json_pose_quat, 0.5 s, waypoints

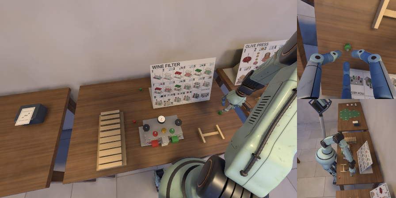R 335 -355 83, 0 -1 -100, 34 94 -1, 29, tips 0 -23 146, 19 11 146, -19 11 147. Base. Head -10 56. Camera 39 198 754, 55 -10 -83, -17 -98 0
{"arm": {"position": [0.335, -0.355, 0.083], "rotation": [0.001, 0.175, 0.985, -0.005], "gripper": 0.029, "thumb": [0.000, -0.023, 0.146], "index": [0.019, 0.011, 0.146], "middle": [-0.019, 0.011, 0.147]}, "base": [0.000, 0.000, 0.000], "head": [-0.175, 0.979]}

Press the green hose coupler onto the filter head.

{"arm": {"position": [0.333, -0.350, 0.040], "rotation": [0.005, 0.171, 0.985, -0.005], "thumb": [0.000, -0.022, 0.146], "middle": [-0.019, 0.012, 0.146]}}
